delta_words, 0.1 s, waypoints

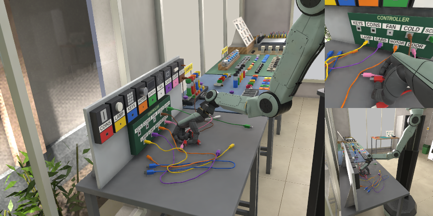R 51 700 1284, -16 86 -49, -91 7 41, 15, tips 22 33 128, 23 80 130, 8 52 90, -14 48 79. Base. Camera 1550, -3 36 93, 100 8 0

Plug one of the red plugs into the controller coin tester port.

R right 1 down 1 tipaway 0 close 1t500500500i500500500m500500500r500500500 B500500500
